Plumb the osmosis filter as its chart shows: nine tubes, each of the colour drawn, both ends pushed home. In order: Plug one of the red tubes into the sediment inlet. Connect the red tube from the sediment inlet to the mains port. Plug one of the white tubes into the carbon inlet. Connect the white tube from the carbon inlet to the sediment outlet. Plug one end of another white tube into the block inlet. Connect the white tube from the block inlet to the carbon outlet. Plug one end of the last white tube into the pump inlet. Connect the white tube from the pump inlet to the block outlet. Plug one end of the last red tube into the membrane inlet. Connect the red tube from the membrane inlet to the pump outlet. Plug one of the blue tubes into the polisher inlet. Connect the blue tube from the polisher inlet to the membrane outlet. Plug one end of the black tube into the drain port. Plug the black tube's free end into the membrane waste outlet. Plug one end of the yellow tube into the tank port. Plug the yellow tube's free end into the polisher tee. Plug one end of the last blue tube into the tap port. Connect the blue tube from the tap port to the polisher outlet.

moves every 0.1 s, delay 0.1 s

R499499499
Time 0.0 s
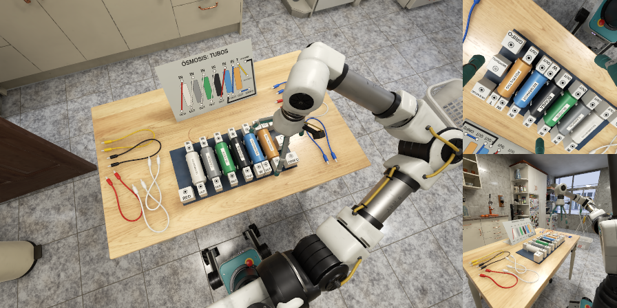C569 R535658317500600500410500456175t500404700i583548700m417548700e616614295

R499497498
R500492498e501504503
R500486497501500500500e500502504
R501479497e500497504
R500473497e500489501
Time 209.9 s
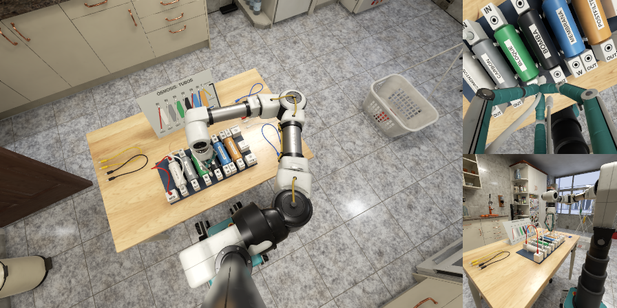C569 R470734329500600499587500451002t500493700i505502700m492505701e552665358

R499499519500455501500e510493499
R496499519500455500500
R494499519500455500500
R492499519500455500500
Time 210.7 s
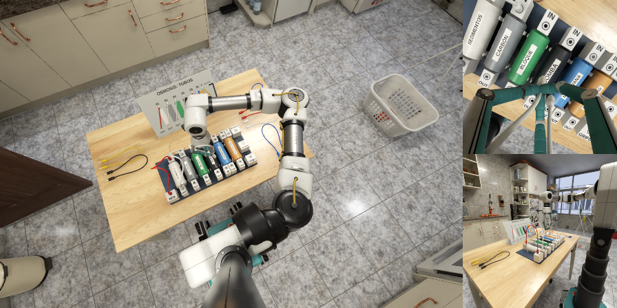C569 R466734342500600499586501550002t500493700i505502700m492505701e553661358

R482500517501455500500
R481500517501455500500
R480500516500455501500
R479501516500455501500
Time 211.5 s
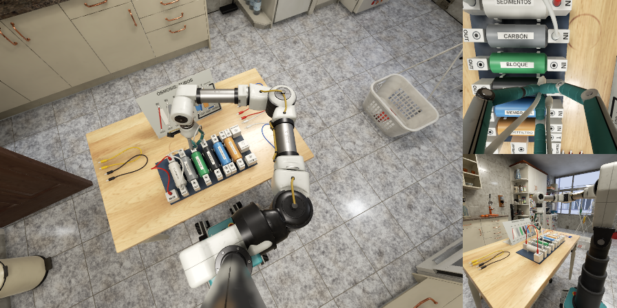C569 R453736354501600499500501600002t500493700i505502700m492505701e542660359

R480507513501456500500
R482511511501458501500
R484514510501462500500
R488515507500470500500
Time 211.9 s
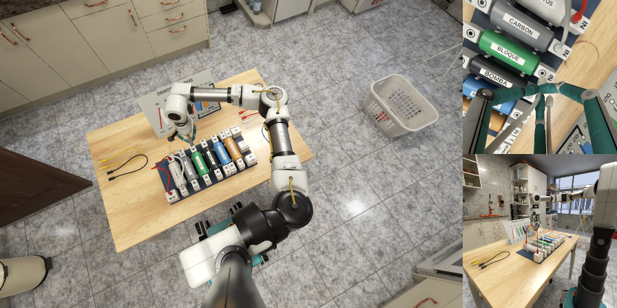C569 R446740359501600500447501585002t500493700i505502700m492505701e535661359

R492513504500480500500
R495508501500489500500
hold
hold
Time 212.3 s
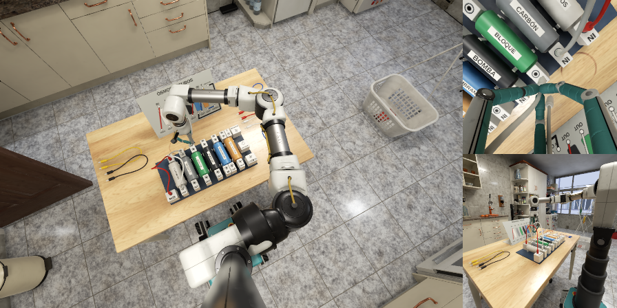C569 R444743360501600500433501574002t500493700i505502700m492505701e532663359

hold
hold
R500499499
hold
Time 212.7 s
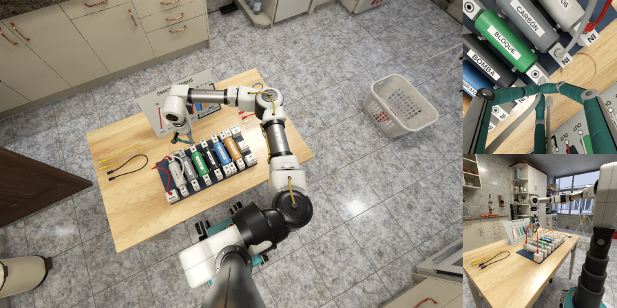C569 R444743360501600500432501574002t500493700i505502700m492505701e532663359

R501500499
hold
R500500499
hold
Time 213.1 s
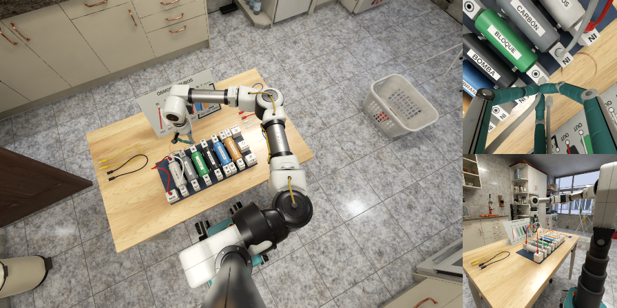C569 R445744360501600500433501574002t500493700i505502700m492505701e533663359

hold
hold
hold
hold
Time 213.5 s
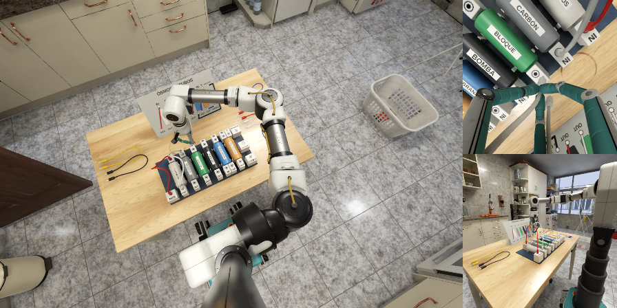C569 R445744361501600500433501574002t500493700i505502700m492505701e532663359

hold
hold
hold
R505501496
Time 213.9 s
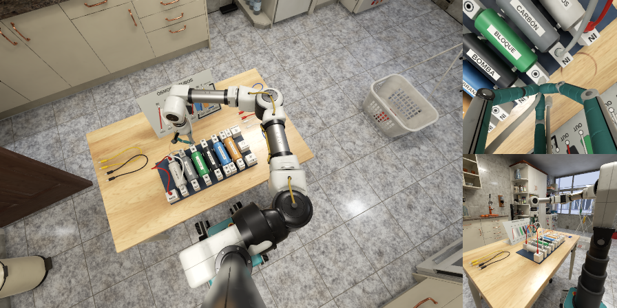C569 R445744361501600500433501574002t500493700i505502700m492505701e532663359

R509504493
R511508492
R509509494
R505510498
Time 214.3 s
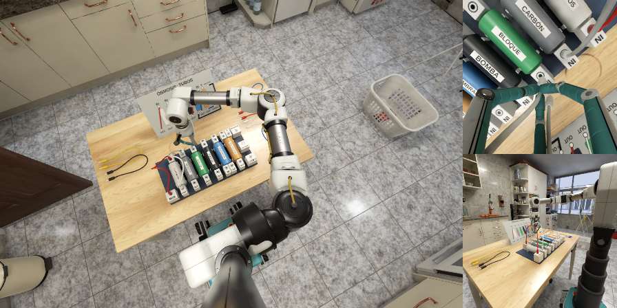C569 R448746359501600500432501574002t500493700i505502700m492505701e535664359

R502509500
R498507499
R496504497
R494501495
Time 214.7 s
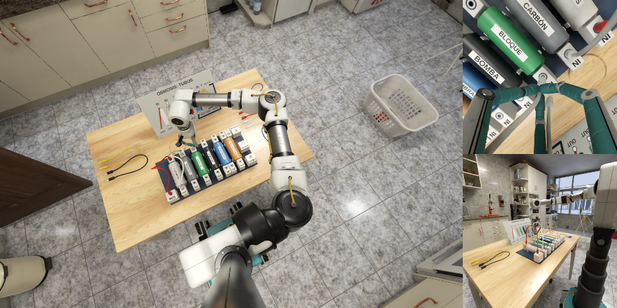C569 R448749359501600500433501574002t500493700i505502700m492505701e536665359

R493500494
hold
hold
hold
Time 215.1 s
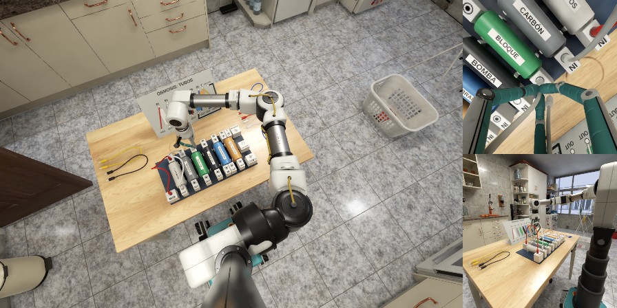C569 R446749358501600500433501574002t500493700i505502700m492505701e534666359

hold
hold
hold
hold
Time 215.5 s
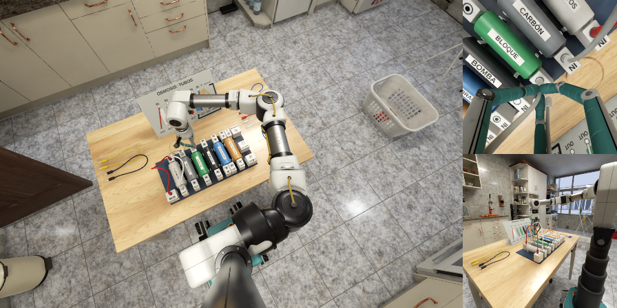C569 R446749358501600500433501574002t500493700i505502700m492505701e534666359

hold
hold
hold
hold
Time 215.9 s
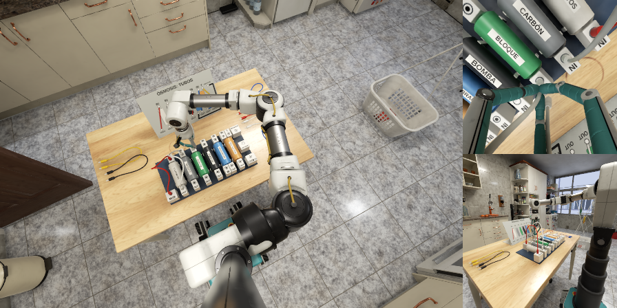C569 R446749358501600500433501574002t500493700i505502700m492505701e534666359

hold
hold
hold
hold
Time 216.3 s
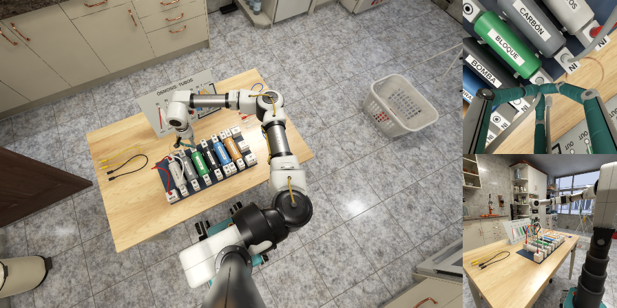C569 R446749358501600500433501574002t500493700i505502700m492505701e534666359

hold
hold
Rt500516493i483491492m521488490
R499501499t500514495i486493494m517490493
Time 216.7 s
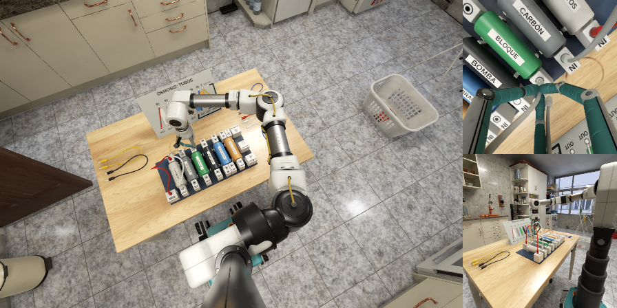C569 R446749358501600500433501574002t500493700i505502700m492505701e534666359

R499503499t500512496i488495495m515491494
R500504499t500510496i490496496m513492495
R500505498t500509497i491496497m512493496
Ri492497497m511493496
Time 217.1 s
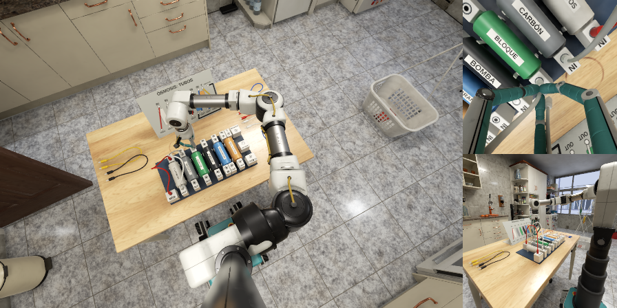C569 R446750358501600500433501574002t500493700i506502699m492505701e533666359

Rt500508497i493497497m510493496
Rm510494496
Rt500507498i493497498
Rm509494497
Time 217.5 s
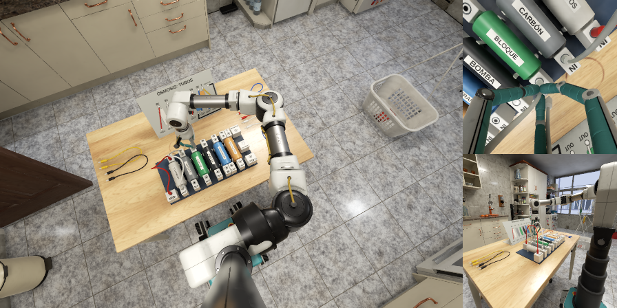C569 R446750358501600500433501574002t500494700i506502699m492506700e533666359

Ri494497498
R500505499t500518492i479489490m524485489
R500510499t500535482i459477475m544473473
R500516499t500551468i442467453m561463451
R501521499t500553466i440466449m563462447
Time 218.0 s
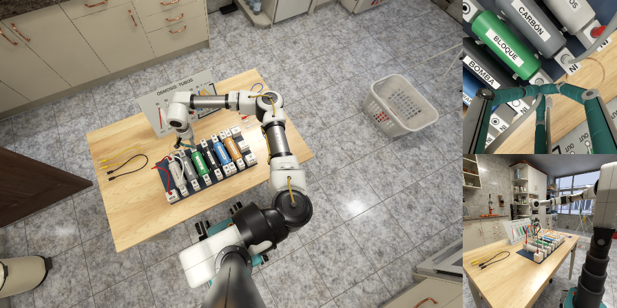C569 R446751358501600500433501574001t500495699i505502699m492506700e533667359

R501523500
R502526500t500549470i445469455m561463453
R502525500t500545476i450472463m556466461
R503523500t500541480i454476469m551470467
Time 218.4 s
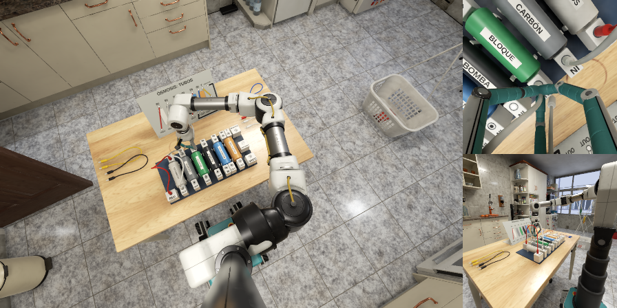C569 R445755359500600500432500574000t500494697i503499697m492505697e532669360

Rt500536484i460479475m546472474
Rt500532487i465482480m541476479
R502517499t500527490i471485485m535479484
R502507499t500522493i477489489m529482488
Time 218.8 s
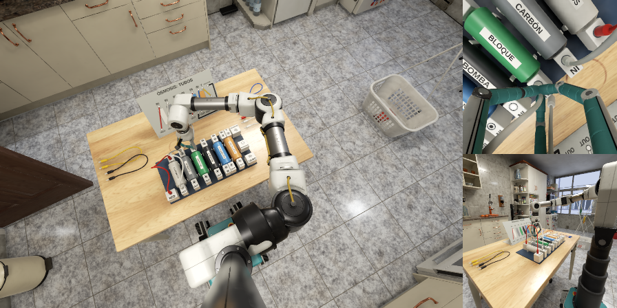C569 R445755360500600501432499574000t500495697i504500697m492506698e532669361

R501502499t500516496i483492494m522486493
Rt500511498i489496497m515490496
Rt500510498i490497497m514490496
Rt500512496i488496495m515489495
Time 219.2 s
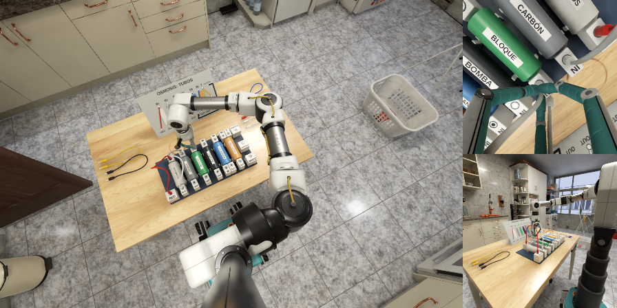C569 R445753359501600500432500574001t500493700i505499698m493506699e533668359

R500506498t500514495i486496495m516489494
Rt500515495i484495495m517488494
Rt500516494i483495494m519488493
Rt500517494i481494493m520487493
